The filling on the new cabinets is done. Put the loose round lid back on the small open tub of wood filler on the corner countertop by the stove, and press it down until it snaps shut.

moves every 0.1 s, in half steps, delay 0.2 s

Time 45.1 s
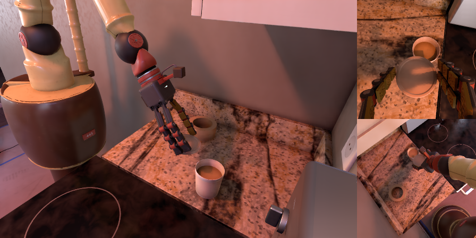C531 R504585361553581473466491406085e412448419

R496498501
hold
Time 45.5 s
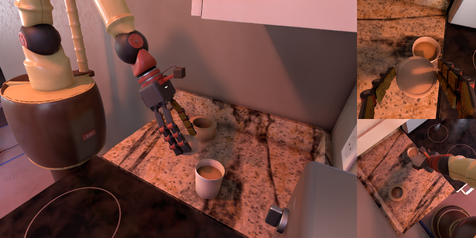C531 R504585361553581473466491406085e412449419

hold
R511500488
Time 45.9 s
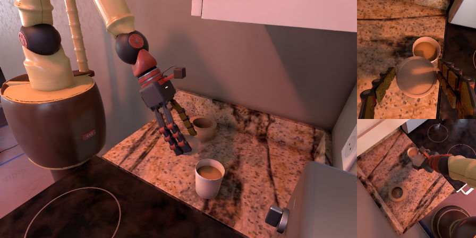C531 R504585361553581473466491406085e412449419

R556514448
R554514449
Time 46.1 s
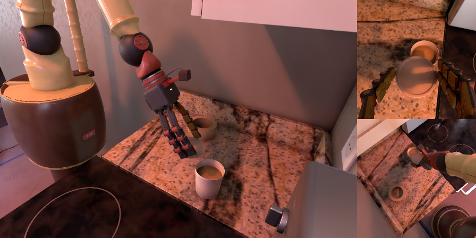C531 R508586357552581473466491406085e416449417

R545512456
R526508474
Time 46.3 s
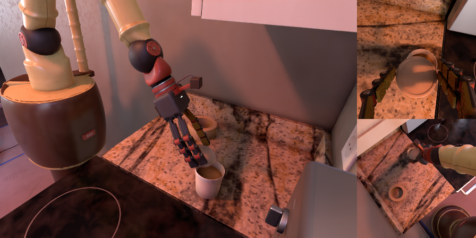C531 R515589352552581474467491406085e422452412

R506506492
R496502501
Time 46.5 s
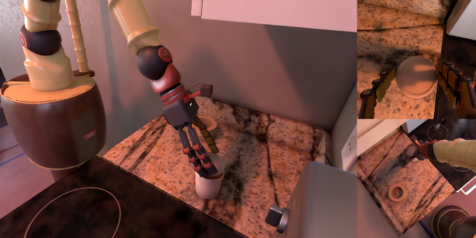C531 R519591347552581474467491406085e426455408

R494500502
hold
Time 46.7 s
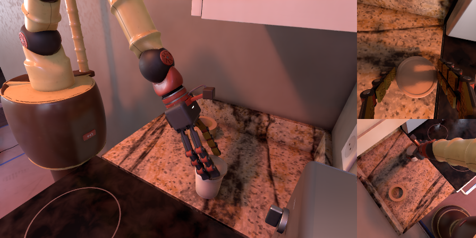C531 R520592347553581474466491406085e427456407

hold
hold
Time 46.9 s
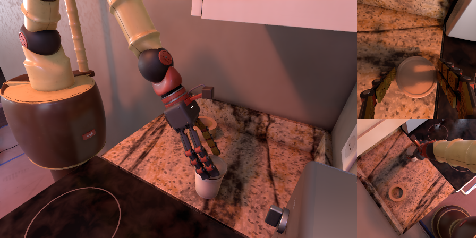C531 R520591347553581473466491406085e427457407

hold
R495498504
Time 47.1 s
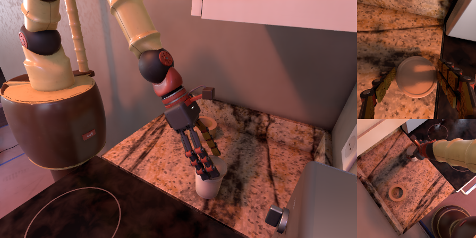C531 R520592346553581473466491406085e427457407

R493498504
hold
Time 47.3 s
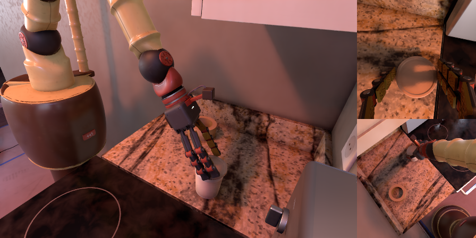C531 R520592346553581473466491406085e427457407

hold
hold
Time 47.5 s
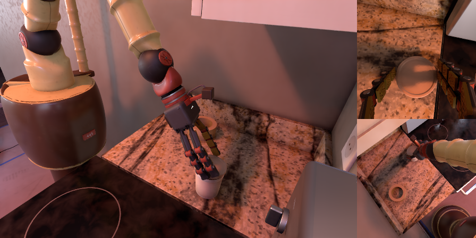C531 R520592347553581473466491406085e427457407

R497502503
R497504503
R494506502
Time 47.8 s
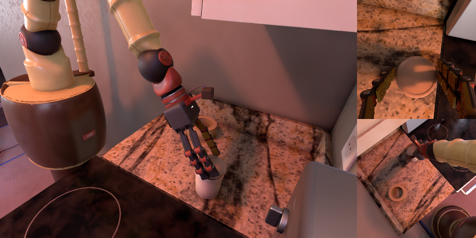C531 R520592347553581473466491406085e427457407

R494506502
R496506501
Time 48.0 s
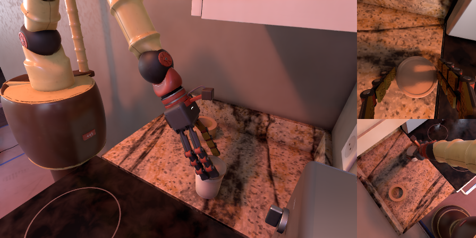C531 R520592347553581473466491406085e427457407

R496510501
R496512501
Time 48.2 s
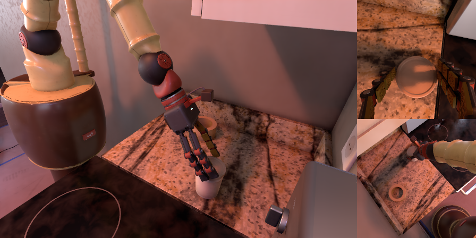C531 R519593347553581473466491406085e427458407

R497514503
R495520504
